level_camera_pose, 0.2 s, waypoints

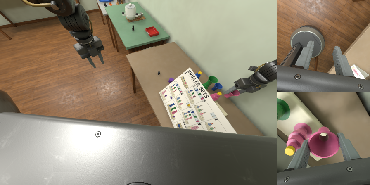R 605 520 281, 0 100 1, 100 0 -9, 55. L -222 368 378, 0 100 0, 77 0 64, 40. Camera 1539, 0 88 47, 100 0 0
R651630320500600501600500491055 L445592344500600500577500564040

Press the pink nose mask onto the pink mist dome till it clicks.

R643619320500600500600500491046 L444592344500600500577500564040
